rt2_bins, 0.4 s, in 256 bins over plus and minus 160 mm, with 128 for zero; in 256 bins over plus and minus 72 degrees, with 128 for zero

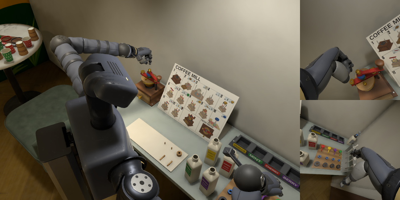R 440 -329 1140, 0 0 -100, 100 0 0, 96, tips 15 -12 123, 21 106 124, 4 106 125, -13 107 122, -28 104 102. L 458 576 1061, 32 4 -94, -89 -32 -32, 0, tips 21 -44 80, 18 -48 124, 6 -43 75, -10 -40 66, -22 -38 60. Base. Camera -23 -544 1939, 28 66 -70, 91 -41 -1

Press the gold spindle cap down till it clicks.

0 128 128 128 128 128 128 0 128 128 128 128 128 128 128 128 128 128 128 128 128 128 128 127 132 117 126 127 129 255 128 128 128 128 128 128 128 128 128 128 128 128 128 128 128 128 128 128
